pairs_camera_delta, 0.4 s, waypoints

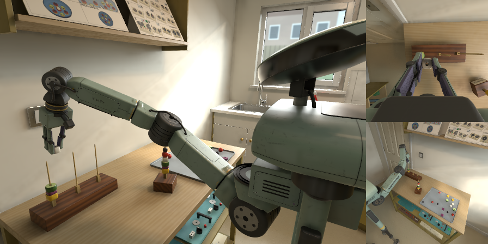R -452 82 769, -29 86 42, 54 -22 81, 23. Base. Camera 574, 1 -96 -27

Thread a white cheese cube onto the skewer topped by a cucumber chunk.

position x=-26 y=+3 z=-15 rotation rx=+0.1 ry=-2.1 rz=+0.1 grip=-3 | base forward=+0 left=+0 turn_left=+0.0
